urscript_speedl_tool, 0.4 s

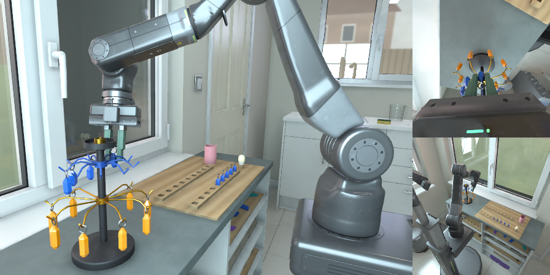R -214 184 659, 0 97 -26, 100 0 1, 16. Base. Camera 381, 1 19 98, 100 -3 0

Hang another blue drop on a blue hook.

speedl(in_tool([-0.023, 0.000, 0.042, 0.00, 0.00, 0.00]), a=5)
rq_move(180)
set_base([0.000, 0.000, 0.000])
